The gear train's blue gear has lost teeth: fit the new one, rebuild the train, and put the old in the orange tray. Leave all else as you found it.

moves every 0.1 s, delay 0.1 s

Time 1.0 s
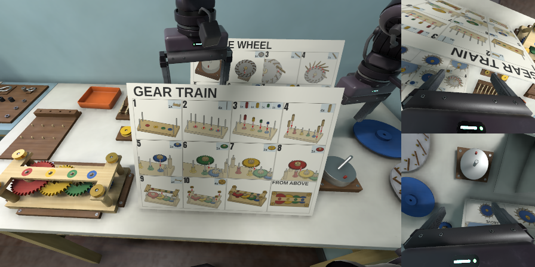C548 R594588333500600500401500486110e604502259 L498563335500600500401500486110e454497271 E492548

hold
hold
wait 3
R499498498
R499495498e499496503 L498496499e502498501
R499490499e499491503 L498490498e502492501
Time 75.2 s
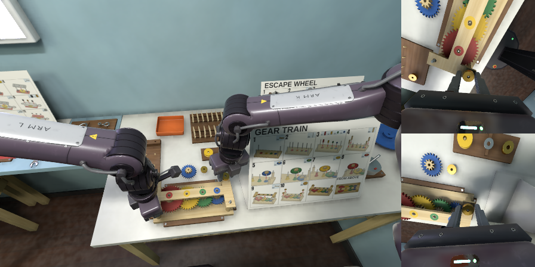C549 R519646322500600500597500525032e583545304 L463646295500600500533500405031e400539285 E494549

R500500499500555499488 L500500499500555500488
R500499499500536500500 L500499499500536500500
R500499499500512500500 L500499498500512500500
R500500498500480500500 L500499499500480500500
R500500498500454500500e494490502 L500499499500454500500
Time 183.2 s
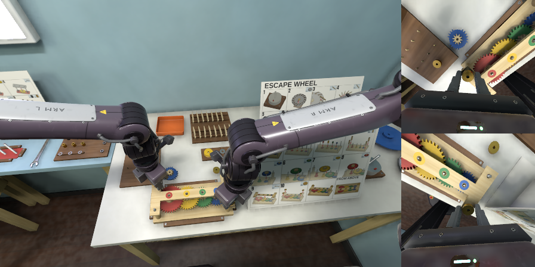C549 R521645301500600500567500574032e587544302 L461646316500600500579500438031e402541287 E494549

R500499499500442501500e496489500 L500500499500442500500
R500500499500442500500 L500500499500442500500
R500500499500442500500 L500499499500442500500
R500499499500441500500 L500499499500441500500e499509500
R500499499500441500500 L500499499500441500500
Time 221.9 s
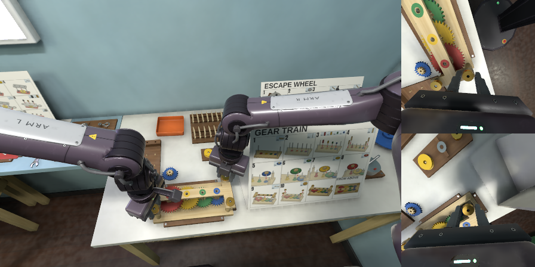C549 R519646322500600500591500459032e585548304 L462646295500600500467500406032e402534285 E494549

R500499499500442500500 L500500499500442500500e495510499
R500499499500442500500 L500499499500442500500
R500499498500442500500e495487501 L500499499500442500500
R500499498500441500500 L500500499500441500500
R500499499500441500500 L500500499500441500500
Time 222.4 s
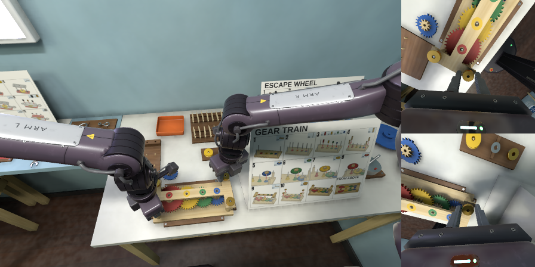C549 R519645322500600500582500557032e583543304 L462645295501600500563500422032e399539284 E494549

R500500499500442500500 L500499499500442500500e499509500
R500499499500442501500 L500499499500442501500
R501499499500442500500e492485500 L501499499500442500500
R501499499500442500500 L500500498500442500500
R500499499500442500500 L500500499500442500500e497509499
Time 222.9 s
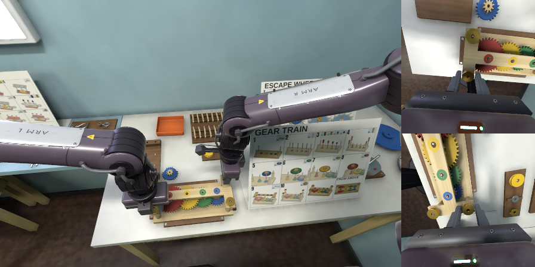C549 R519646322500600500486500599032e579536304 L462645295500600500598500522032e397545284 E494549

R500500499500442500500 L500500499500442500500
R500500499500445500489 L500499499500445500489
R500499498500464500500 L500499499500464500500
R500499499500488500500 L500500499500488500500
R501499499500520500500 L501500499500520500500e503494502
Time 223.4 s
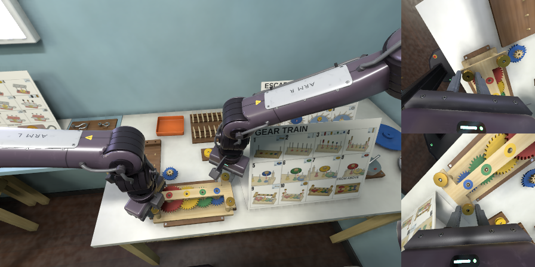C549 R519646322500600500410500544032e575530304 L463645295500600500538500593032e395550283 E494549

R501500499500546500500e506510501 L501500499500546500500
R500500499500556500500 L501500499500556500491
R500500499500558500491 L501500499500558500500
R500500499500559500500 L500500498500559500500e504491502
R500500499500559500500 L500500498501559500500
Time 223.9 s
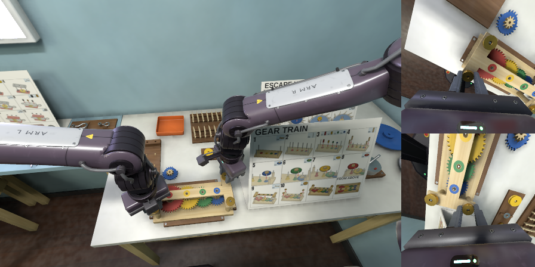C549 R519645322500600500465500594026e578534304 L463645295500600500591500541026e396546284 E494549

R500500499501558500500 L500500498501558500500
R500500499501558500500e505512500 L500500498500558500500e506489503
R500500499500559500500 L500500498500559500500
R501500499500559500500 L500500498500559500500
R500500499500558500500 L500499499500559500500
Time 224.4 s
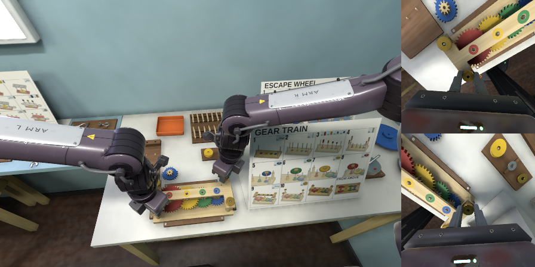C549 R519646322500600500569500573026e582542304 L463645295500600500578500437026e398541284 E494549

R500500499500558500500e503510500 L499500499500558500500e507488502
R500500499500559500500 L499500499501558500500
R500500499500555500510 L499500499501555500510
R500500499500536500506 L499499499501536500506
R500500499500512500500 L499499499501511501500
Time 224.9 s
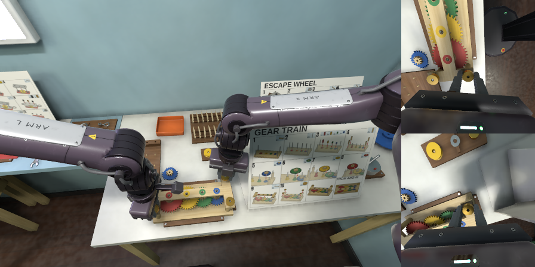C549 R519646322500600500596500473026e584548304 L463646295501600500480500402026e401535285 E494549

R500500499500480500500 L499499499500480501500
R500499499500454500500e495489502 L499499499500454500500e496508499
R500498498500443500500 L500499500501443500500
R499499498500442500500 L500500499501442500500
R500500499500442500500 L500500499500442500500
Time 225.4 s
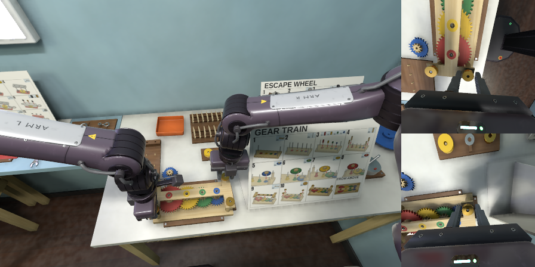C549 R519646322500600500599500517032e584546304 L462645295500600500524500403032e400537285 E494549

R500499500500441500500e493487501 L500500499500441500500e497510500
R500499499500441500500 L500499500500441500500
R500499498500442501500 L501499499500442500500
R500499498500442501500e493487500 L500500498500442500500
R500499499500441500500 L500500499500441500500
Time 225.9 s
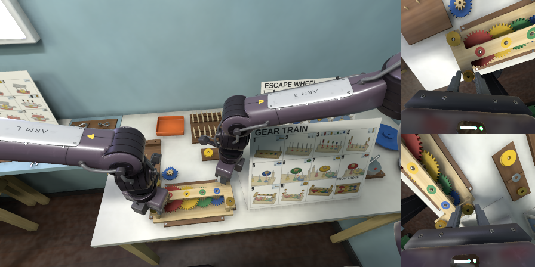C549 R519646322500600500529500596032e581539304 L463645295500600500598500478032e398543284 E494549

R500499499500442500500 L500499499500442500500e498508499
R500500499500442500500 L500499499500442500500
R501500499500442500500 L501499499500442500500
R501499499500445500489e489486500 L500500499500445500489e499507500
R500499499500464500500 L500500499500464500500
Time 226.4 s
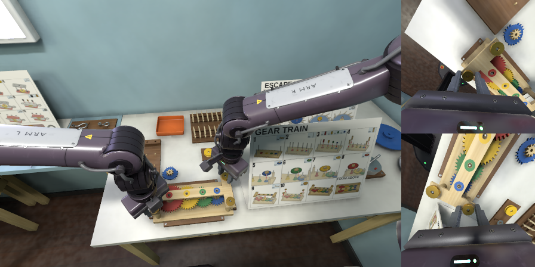C549 R519645322500600500428500569032e577532304 L463645295500600500563500577032e395548283 E494549

R500499499500488500500 L500500499500488500500
R500500499500520500500 L500500499500520500500
R500499499500546500500 L501500499500546501500
R500499499500557500500 L501500499501557501491
R500499499500558500491 L500500499500558500490e504490502
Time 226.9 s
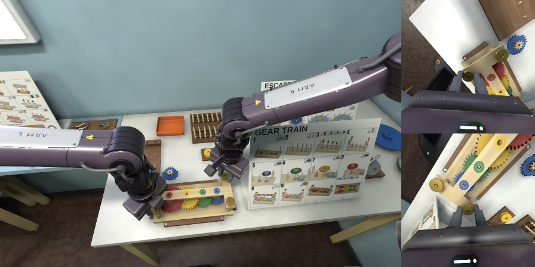C549 R519646322500600500429500570027e576532304 L463646295500600500565500576027e396549283 E494549

R500499499501558500500e506514501 L500500499500558500500
R500499499501559500500 L500500498500558500500
R501499499500559500500 L500500498500559500500
R501500499500558500500e505511500 L500500498500559500500e505490502
R501499499500558500500 L500500498500558500500
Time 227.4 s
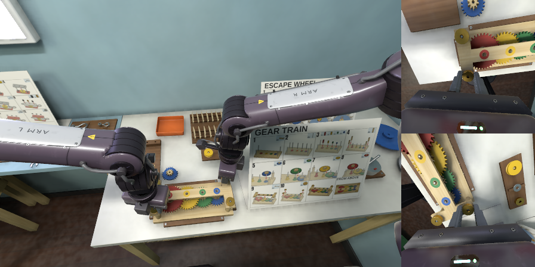C549 R519646322500600500531500595027e581540304 L463646295500600500597500476026e398543284 E494549

R500499499500558500500 L500500499500558500500
R500499499500558500500 L500500499500558500500e503489501
R500499499500559500500 L499500499500558500500
R500499499500559500500 L499500499500559500500
R500499499500555500510e501508500 L499500499500555500510e506489501
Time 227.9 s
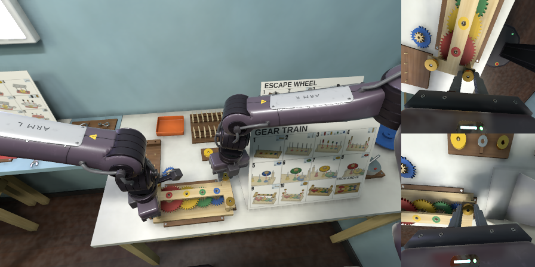C549 R519646322500600500599500515027e584546304 L463646295500600500523500403026e400537285 E494549

R500499499500536500506 L499500499500536500506
R500499499500511500500 L499500499500512500500
R500499499500480500500 L499499499500480500500
R500500499500455500500 L499499499500454500500
R499500498500443500500 L500500500500443500500
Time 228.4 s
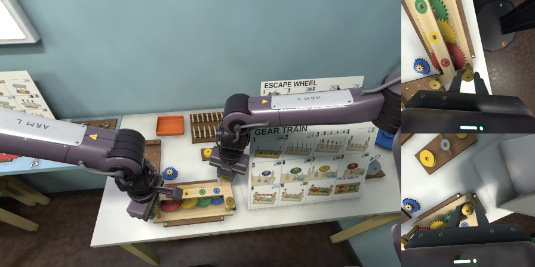C549 R519646322500600500597500474033e584548304 L462645295500600500482500402035e401535285 E494549

R499499498500441500500e493487502 L500500499500442500500e496510500
R500499499501442500500 L501499499500442500500
R500499499501442500500 L501499499500442500500
R500500498500441500500 L500500499500441500500
R500499499500441500500e492487501 L500500499501441500500e497509499
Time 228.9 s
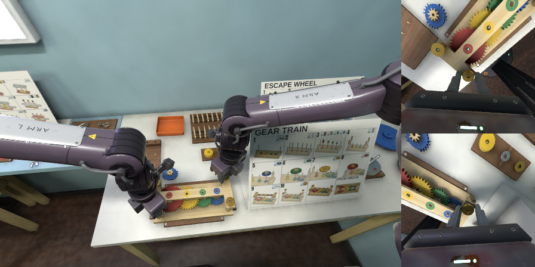C549 R519646322500600500568500574033e582542304 L462646295500600500579500438032e398541285 E494549

R500499499500442500500 L500499499500442500500
R500499499500442500500 L500499498500442500500
R501500499500442500500 L500500498500442500500
R501499499500442500500e490486500 L500500499500442500500e499508500
R500499499500442500500 L500499500500441500500
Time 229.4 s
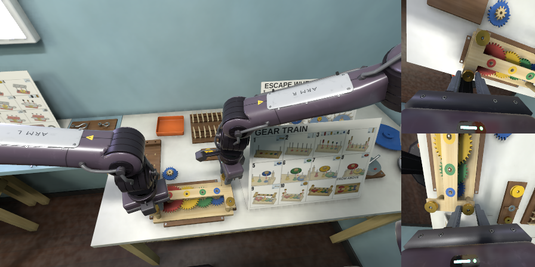C549 R519646322500600500464500593033e579535304 L462646295500600500590500543032e396547283 E494549

R500499499500445500489 L500499499500445500489
R500499499500464500500 L500500499500464500500
R500499498500484500500 L501500499500485500500
L501499499500496500500
L501499499500499500500
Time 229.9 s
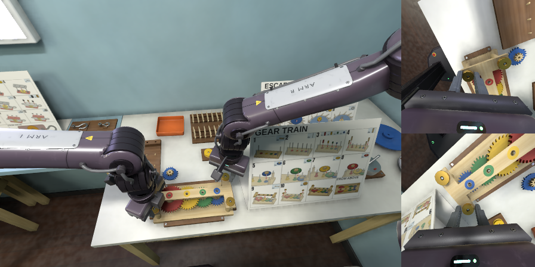C549 R519646322500600500409500541033e575530304 L463646295500600500534500594027e395551283 E494549

hold
L501499499500500500490
hold
R500500499500500500490
hold
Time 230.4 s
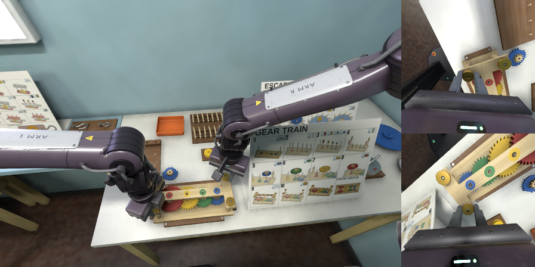C549 R519646322500600500409500541027e575530304 L463646295500600500533500594026e395551283 E494549

hold
R500500499500525500500 L501499499500525500500e503493502
R500500499500549500500 L501499499500549500500
R501500499500558500500 L501499499500558500500
R501500499500559500500e506513501 L500499499500558500500
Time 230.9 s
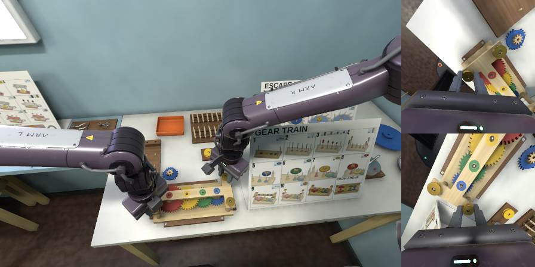C549 R519646322500600500437500578027e577532304 L463646295500600500573500569026e396548283 E494549

R501500499500558500500 L500499499501558500500e505489502
R501500499500558500500 L500499498501559500500
R501500499500559500500 L500499498501559500500
R501500499500559500500 L500499498500558500500
R501500499500558500500e505512500 L500499498500558500500e506489502
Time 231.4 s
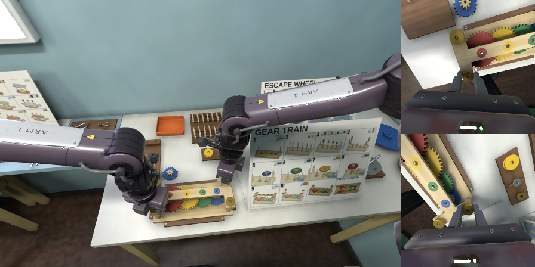C549 R519646322500600500542500591027e581539304 L463646295500600500594500465026e397543284 E494549

R501500499500558500500 L500499499500558500500
R501500499500558500500 L499499499500559500500
R500500499500558500500 L499499499501559500500e506488501
R500500499500559500500 L499499499501558500500
R500500499500555500510e501509500 L499499499501554501510
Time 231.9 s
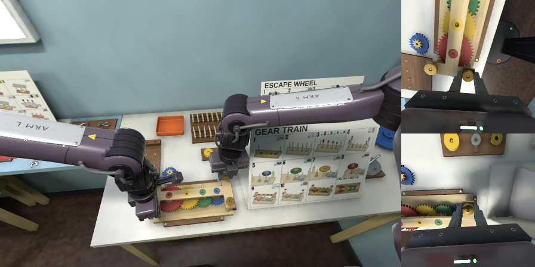C549 R519646322500600500600500504027e584546304 L463646295501600500511500401026e400537285 E494549

R500500499500536500506 L499499499501536501506
R500500499500512500500 L499499499500512500500
R500500499500480500500 L499499499500480500500
R500500499500454500500 L499499499500454500500
R499499499500443500500e494488502 L500500500500443500500e496511500
